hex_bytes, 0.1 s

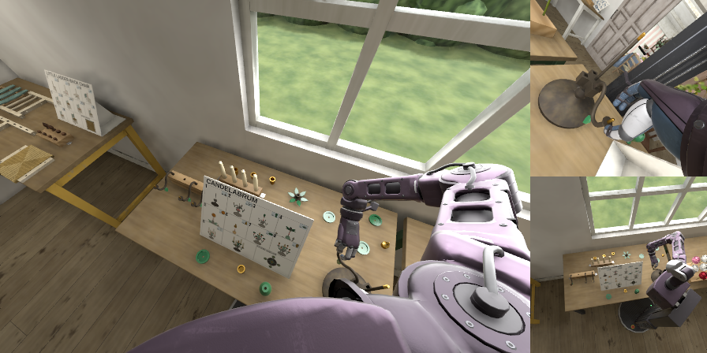R 258 652 163, -12 97 -22, -12 -23 -96, 36, tips 13 15 104, 20 64 105, 6 64 105, -8 34 55, -18 34 49. Base. Camera 840, 0 82 57, 100 0 0

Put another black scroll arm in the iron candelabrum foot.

8048057E78008008008BF800800800800800800800800800800800800800800800800800800
